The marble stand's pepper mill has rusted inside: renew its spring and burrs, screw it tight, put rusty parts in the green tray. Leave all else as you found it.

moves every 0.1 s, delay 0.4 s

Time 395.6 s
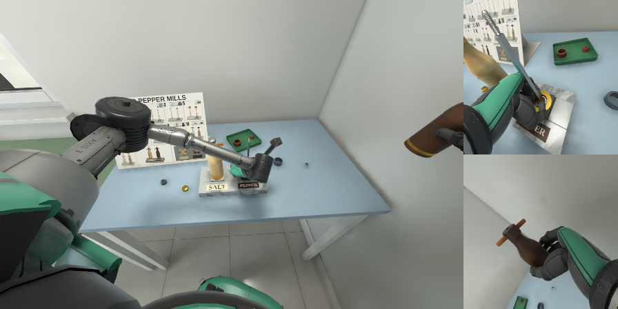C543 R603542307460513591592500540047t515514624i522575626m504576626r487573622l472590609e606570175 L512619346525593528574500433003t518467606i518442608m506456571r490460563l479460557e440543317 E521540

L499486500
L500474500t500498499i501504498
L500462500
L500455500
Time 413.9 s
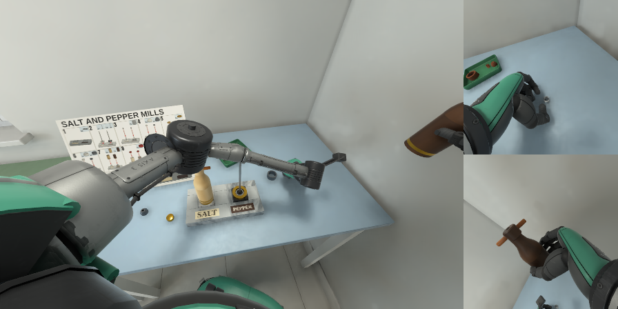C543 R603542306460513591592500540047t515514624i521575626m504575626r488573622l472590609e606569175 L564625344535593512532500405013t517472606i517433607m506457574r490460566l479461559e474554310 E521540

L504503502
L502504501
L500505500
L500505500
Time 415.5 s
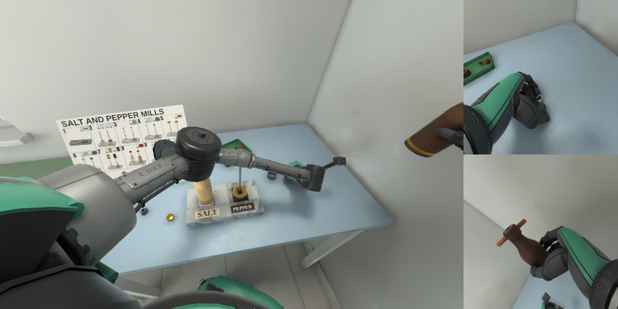C543 R603542306460513591592500540047t515514624i521575626m504575626r487573622l472590609e606569175 L567631345536593512532500405012t518472606i518433607m506457574r490460566l479461560e478556308 E521540

L499495500
L500495500t500500499
hold
hold
hold
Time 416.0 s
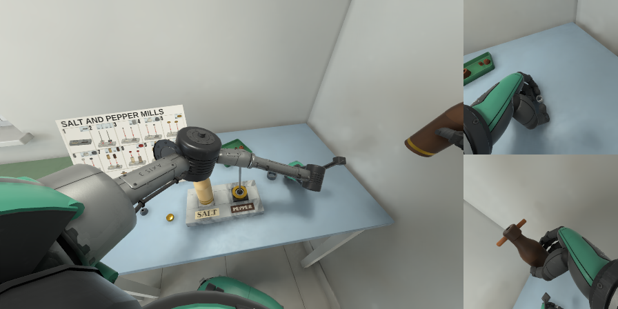C543 R603542306460513591592500540047t515514624i521575626m504575626r487573622l472590609e606569175 L566631345535593512532500405013t517473607i518433607m506457574r490460566l479461560e478556308 E521540

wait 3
Lt500496501i500504501
hold
Lt500496500i500505500
Li501505500
Lt500498500i501505500
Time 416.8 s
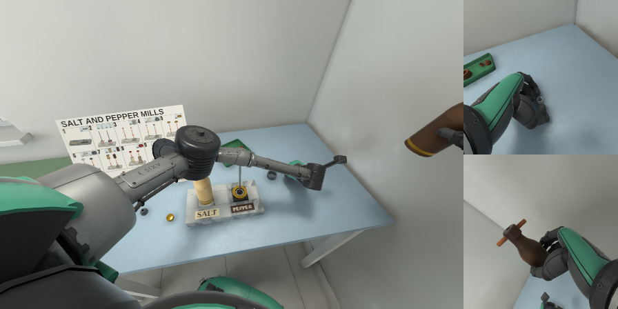C543 R603542306460513591592500540047t515514624i521575626m504575626r487573622l472590609e606569175 L567629345535593512532500405013t517473606i518433607m506457574r490460566l479461560e478556308 E521540

Lt500498500i500505500
Lt500501500i500501499
Lt501499498i501503497m500500499r500500499l500500499
Lt501496497i501505497m500500497r500500497l501500497
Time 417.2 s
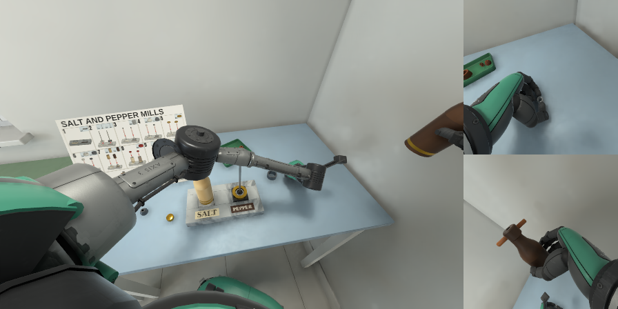C543 R603542306460513591592500540047t515514624i521575626m504575626r487573622l472590609e606569175 L567629345535593512532500405005t517468606i518439608m506457574r490460566l479461560e478556308 E521540

Lt501495497
Lt501495498i501506498m500500497r500500497l501500497
Lt500495498m500500497r500500497
Lm500500497r500500497l500500498
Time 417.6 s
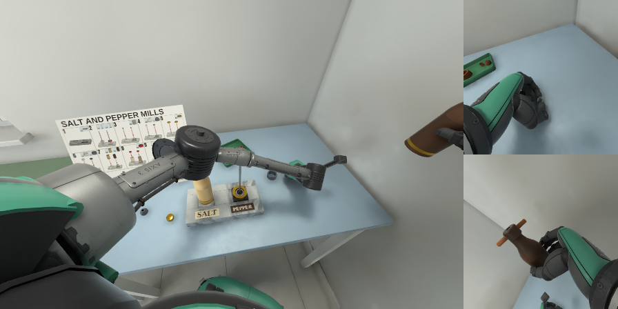C543 R603542306460513591592500540047t515514624i521575626m504575626r487573622l472590609e606569175 L567629345535593512532500405005t517468606i518441608m506457574r490460566l479461560e478556308 E521540

Li501507497m500500497r500500497l500500498
hold
L499498500m500500497r500499497l500499498
L499490500
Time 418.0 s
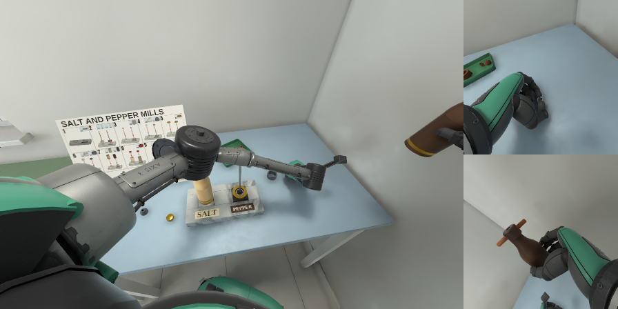C543 R603542306460513591592500540047t515514624i521575626m504575626r487573622l472590609e606569175 L567629345535593512532500405003t518466606i519441608m506457570r490460562l479461556e478556308 E521540

L499479500m500500497l500499498
L494465499500499500500
L487456499500497500500m500499498r499499499l500499499
L476454499500494500500
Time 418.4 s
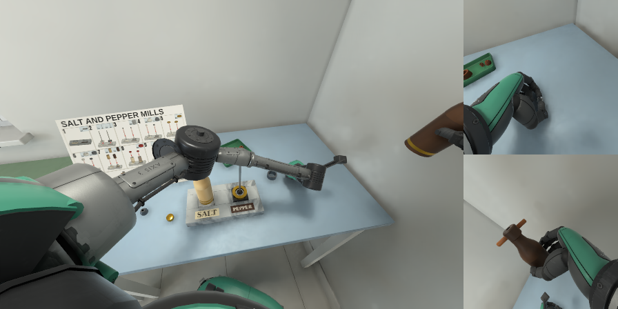C543 R603542306460513591592500540047t515514624i521575626m504575626r487573622l472590609e606569175 L566629345535593512532500405002t517466606i518441608m507456567r490460559l479460554e477556308 E521540

L467458499500492500500
L460461498500490500500r500498499l500499499e467481512
L456464498500489500500e467481510
L455465498500489500500e466482508
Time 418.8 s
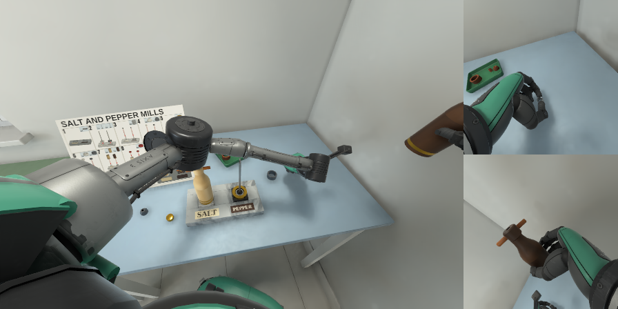C543 R603542306460513591592500540047t515514624i521575626m504575626r487573622l472590609e606569175 L564617345535593513533500406003t517466606i518442608m507456563r490459557l478459552e473551312 E521540

L455466498499489500500e467485506
L455466498499488501500e467485504
L455465498499488501500e468485502
L455465498500488501500e468486500
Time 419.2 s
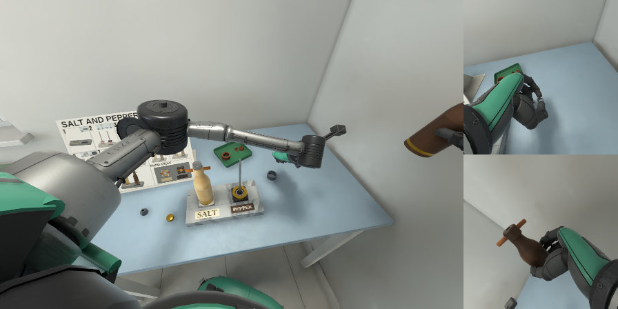C543 R603542307460513591591500540047t515514624i521575626m504575626r487573622l472590609e606570175 L549601344534592518545501411003t517466606i518442608m507455563r490457556l478458551e460544317 E521540

L455466498500489500500e469487498
L457466498500489500500e469487497
L459469498499490501500e472488496
Rr501498500 L468475499499491501500e479489496
